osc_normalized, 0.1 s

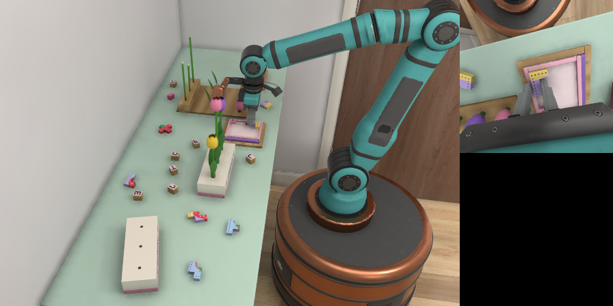R 397 124 37, 0 0 -100, -30 96 0, 20. Base. Camera -112 1329 949, 34 -70 -63, -90 -45 0

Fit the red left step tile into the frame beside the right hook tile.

[0.027, 0.028, 0.113, 0.007, -0.010, -0.028, 0.63, 0.000, 0.000, 0.000]
